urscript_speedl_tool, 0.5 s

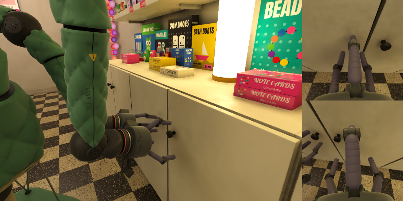R 34 298 454, 73 37 57, 68 -46 -57, 102. L -8 331 627, 85 28 45, 53 -48 -70, 50. Camera 490, -1 34 94, 100 4 0

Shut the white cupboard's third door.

speedl(in_tool([0.000, 0.000, 0.000, 0.00, 0.00, 0.00]), a=5) # right
rq_move(0) # right
speedl(in_tool([0.001, -0.001, -0.131, 0.00, 0.01, 0.00]), a=5) # left
rq_move(1) # left
